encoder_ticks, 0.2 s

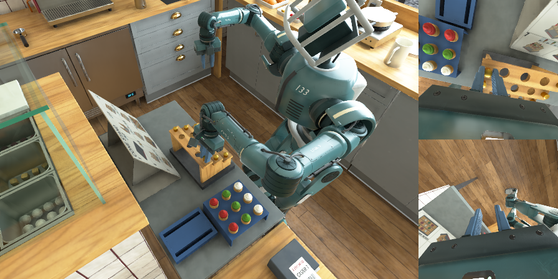R joints 112 88 -95 121 -81 104 -60, 332 -394 218, 1 0 -100, -100 -7 -1, 29. L joints 104 27 -100 104 91 -85 100, 460 89 171, 16 8 -98, 41 -91 -1, 17. Torso joints 416. Base. Camera 574 653 966, -14 -62 -77, -97 24 -1
3324,3054,964,3423,1128,3226,1362,29,3232,2360,906,3226,3085,1076,3183,17,416,0,0,2048

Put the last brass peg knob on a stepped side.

3324,3054,964,3423,1128,3226,1362,29,3222,2360,901,3228,3074,1083,3186,0,416,0,0,2048
